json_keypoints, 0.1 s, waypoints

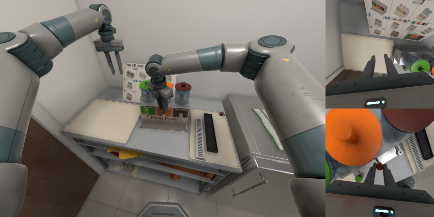R 595 16 162, 13 -12 -99, -69 -72 0, 25. L 759 298 305, 0 0 -100, 11 -99 0, 34. Base. Head 2 42. Camera 140 4 581, 74 3 -67, 4 -100 0
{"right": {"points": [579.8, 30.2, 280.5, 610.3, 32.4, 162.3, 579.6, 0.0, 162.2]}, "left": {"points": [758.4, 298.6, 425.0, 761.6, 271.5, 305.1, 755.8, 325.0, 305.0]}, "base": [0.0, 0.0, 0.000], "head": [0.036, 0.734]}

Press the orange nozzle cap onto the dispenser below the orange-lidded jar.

{"right": {"points": [579.8, 30.3, 263.4, 601.8, 23.5, 145.3, 588.0, 9.0, 145.2]}, "left": {"points": [758.5, 298.2, 424.9, 761.5, 271.4, 304.9, 755.6, 324.9, 304.9]}, "base": [-0.1, -0.1, 0.000], "head": [0.031, 0.733]}
